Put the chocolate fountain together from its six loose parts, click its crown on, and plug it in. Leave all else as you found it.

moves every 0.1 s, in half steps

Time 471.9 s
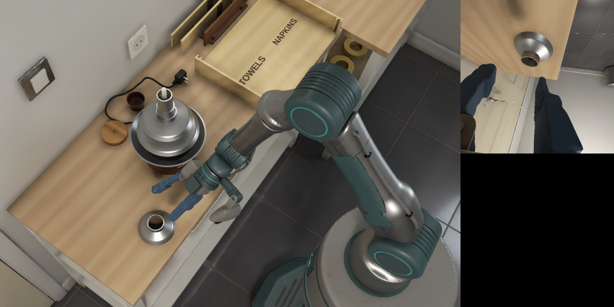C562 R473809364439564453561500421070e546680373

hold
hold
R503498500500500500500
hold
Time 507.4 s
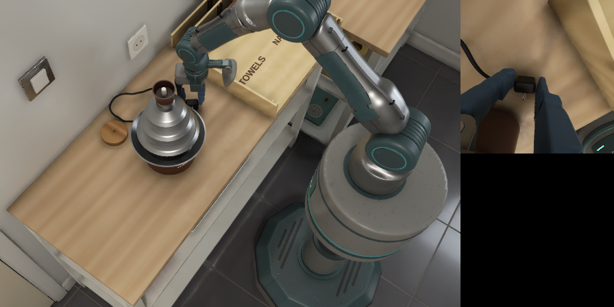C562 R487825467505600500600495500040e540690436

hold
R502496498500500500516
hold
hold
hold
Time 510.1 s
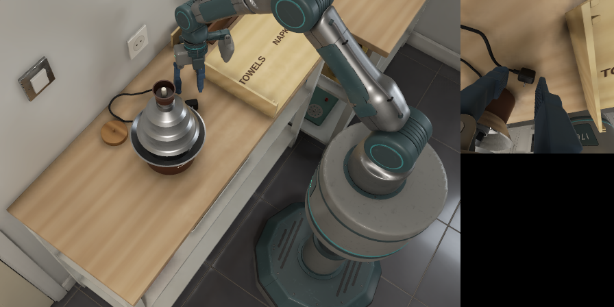C562 R486816470506597475597500524051e543693445

R505524489
R503528488
R503530488
R502526490
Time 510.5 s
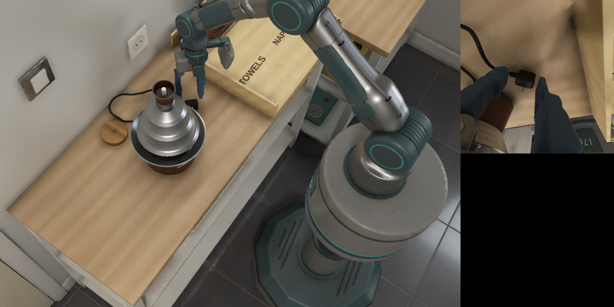C562 R486823468506597475597500524051e541696446

R502520492
R501512494
R501508494
R501504496
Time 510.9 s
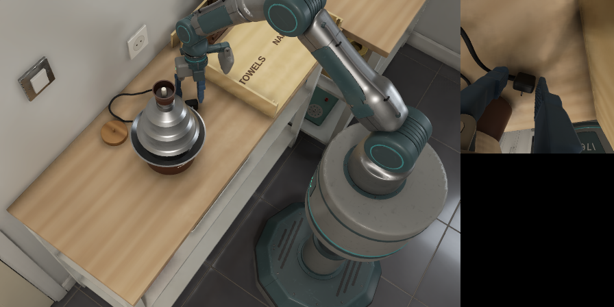C562 R486826467506597475597500524051e540698446

hold
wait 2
R502496499500500500460
R502498499500500500460
R502498499500500500460
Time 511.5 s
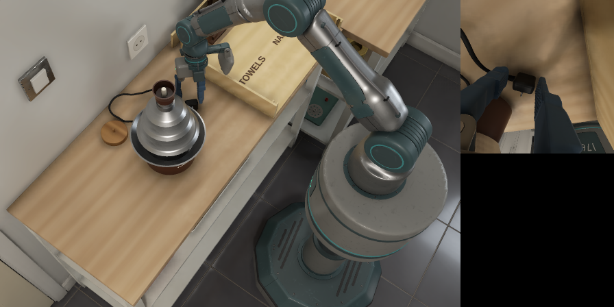C562 R487827467506597475597500524051e540698446

hold
R500496498500500500490
R500496498500500500490
R500494498500500500490
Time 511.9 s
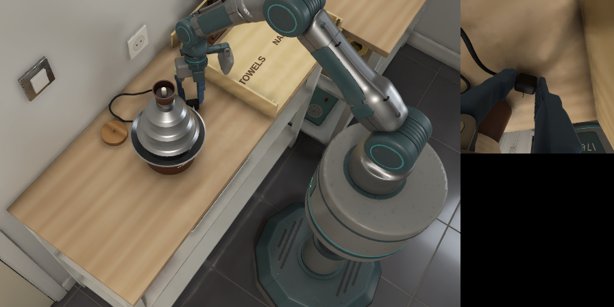C562 R486827467506597475597500524038e540698446

R502490499
R502480499500502500500
R500464498498504500500
R498454500494512499500
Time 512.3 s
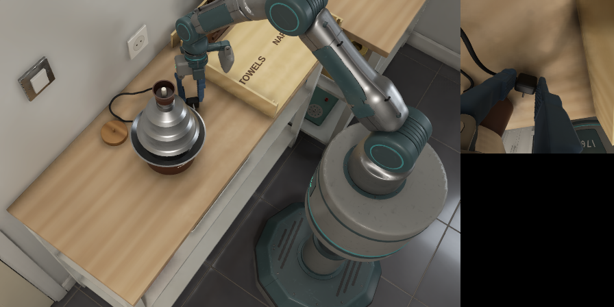C562 R486823467506596474597500522038e541696445

R493450504489524495500
R488456508483538492500
R482468510477548489500
R481476509473554488500
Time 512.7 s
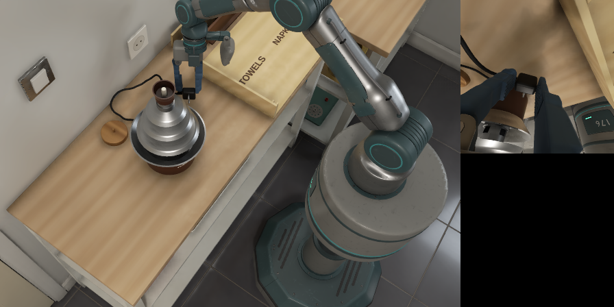C562 R484814469503593462600495497038e543696449

R480478511472558487500
R481478509470558486500
R480478510469556486500
R480478510468554485500
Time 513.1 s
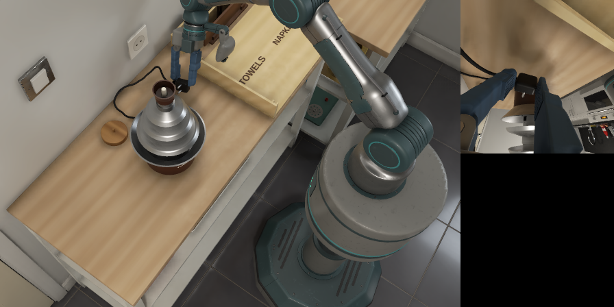C562 R479810471492582444589480459038e544703457

R480476509465552483500
R478476511464552484500
R478478512462552484500
R478476511463550483500
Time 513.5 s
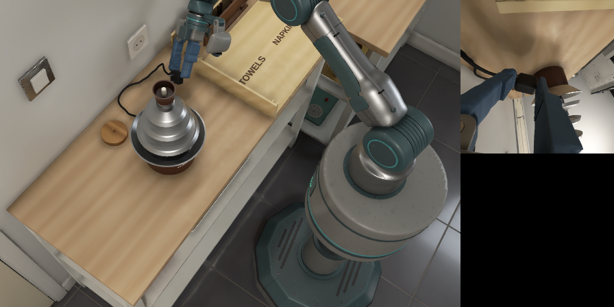C562 R475806474477567429564455437038e545709464

R478476513461548483500
R477476512459546484500
R480476513456544485500
R480478511456540485500
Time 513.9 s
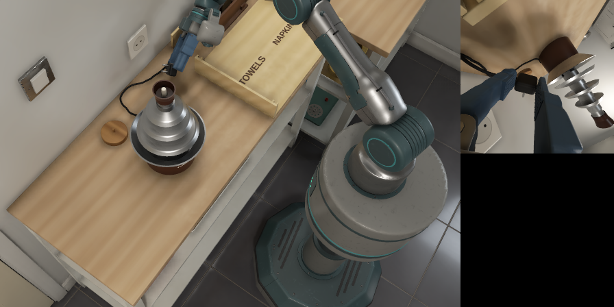C562 R470801477459548422535429438038e548715469

R480478511457538486500
R481476513455536487500
R482476513454534490500
R481478513454532489500
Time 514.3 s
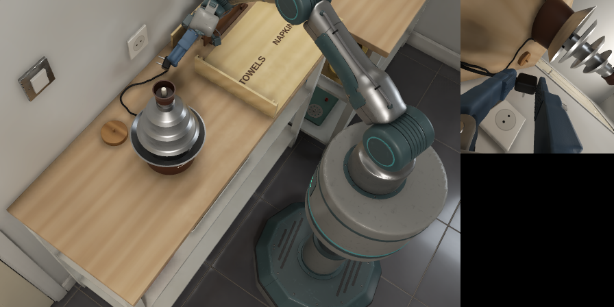C562 R465797481443526423512409460038e549719473

R481478513454530491500
R482478513456526494500
R481480515460522494500
R477486516469518495500
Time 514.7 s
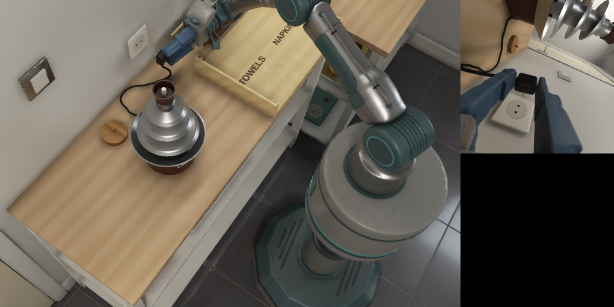C562 R461793484429506430501400490038e550723475

R475490517480512499500
R476492515490506500500
R480496510
R488496504500502500500
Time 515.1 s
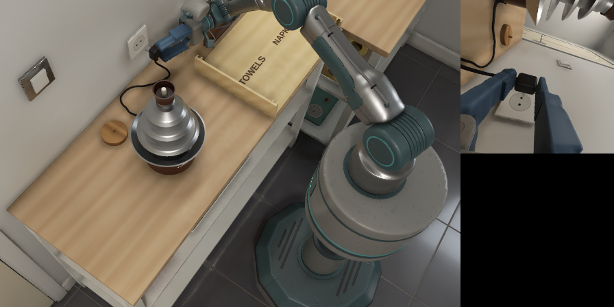C562 R456792488426500433500400500038e548728476

hold
hold
hold
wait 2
R497498500
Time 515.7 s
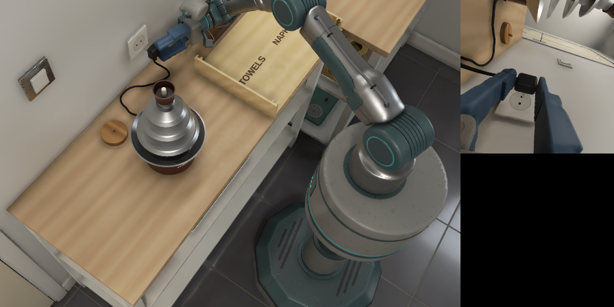C562 R455792488425500434500400500038e548728476

R494498502
R489500506499502498500
R486500505
R485498506
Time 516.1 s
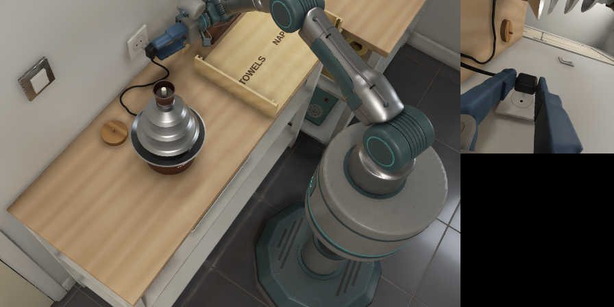C562 R453792490425500434499400501038e547730476

R483498508
R484498509
R488498507
R489496506
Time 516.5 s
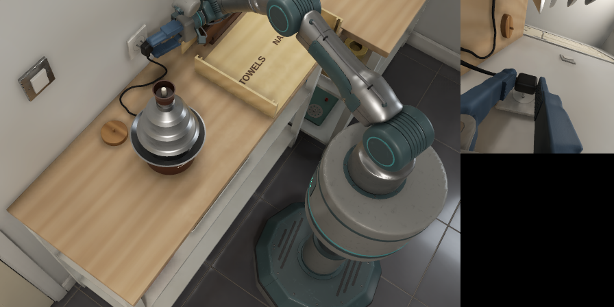C562 R449792492425500434499400501038e546734476

R491496504
R491496504
R489496506
R488498507
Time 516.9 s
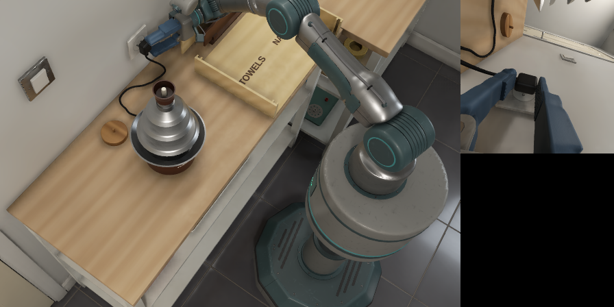C562 R448792493426500433499400501038e546737477

R489498506
R494496502
hold
hold
R496498501501502502517
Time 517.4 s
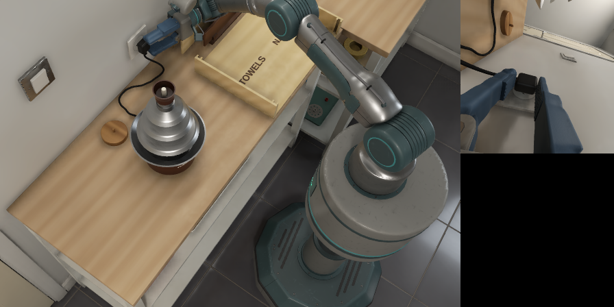C562 R447792493425500433499400501038e545738477

hold
hold
hold
hold
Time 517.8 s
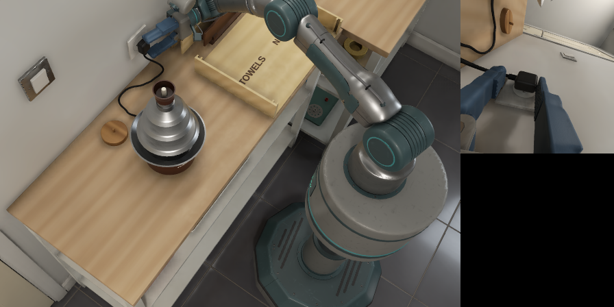C562 R446792494425500434500400501056e545738477

hold
R504496495
R507496492
R516494488
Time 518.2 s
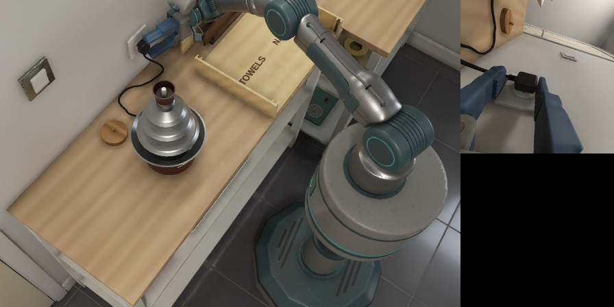C562 R447792494425500434499400501056e545737476

R524494482
R530500477502500496500
R528514474507500492500
R517524477510500490500
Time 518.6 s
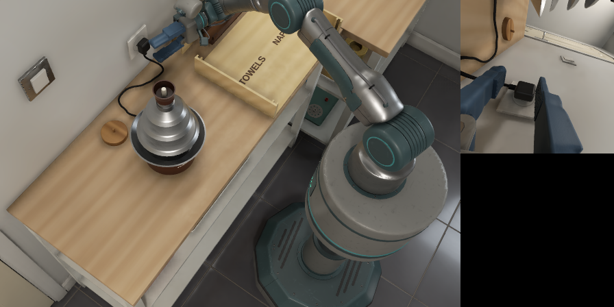C562 R452793490424503435497400499056e547730476

R503528485510498490500
R494524492508498491500
R487514500505500494500
R485504504
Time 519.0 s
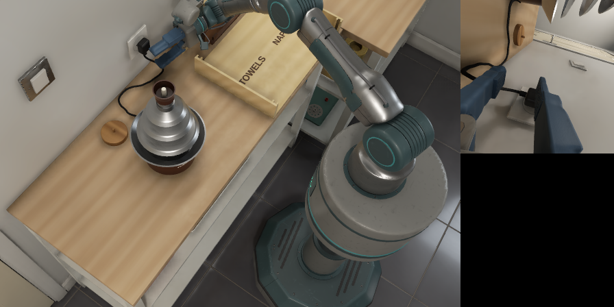C562 R451799488425511435491401494056e546730475

R485498507
R485496509
R483496511
R475496514
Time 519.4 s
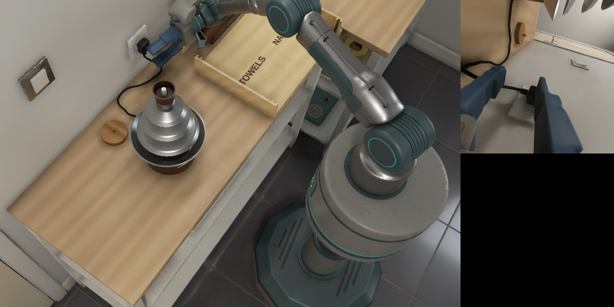C562 R449799489426512434490401493056e545734475

R472496516
R470496520
R473496517
R470498517
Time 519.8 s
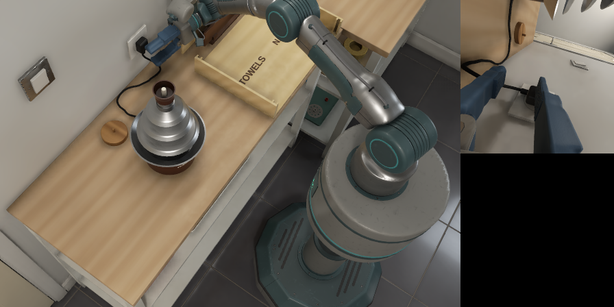C562 R448799490428512432490401493056e545738476

hold
hold
R494504502500500500500
hold
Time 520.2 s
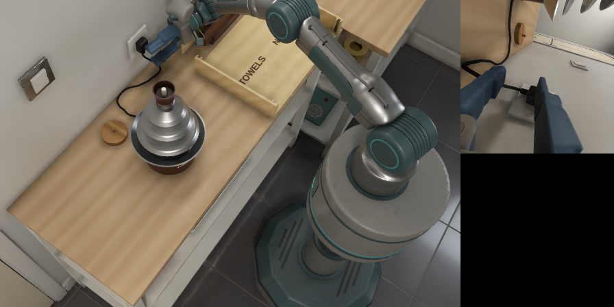C562 R448799490429511431491401493056e544739476

hold
R492502503
hold
R494502502
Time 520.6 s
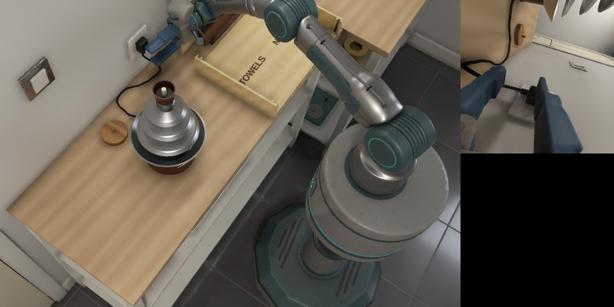C562 R448799490429511430491401493056e544738476

R496500501
R497500499
R499498498
R501498497
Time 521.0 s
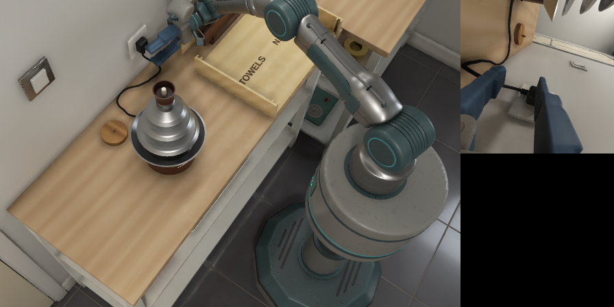C562 R448799490429511431491401494056e545737476

R505498494
R515496490
R528488488
R540480491
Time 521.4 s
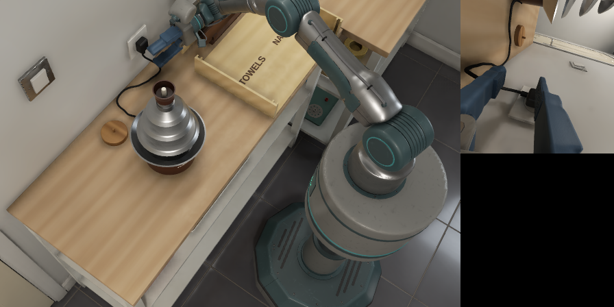C562 R451799489428511432490401494056e546732476

R548470498
R552464504
R553460509
R549462509
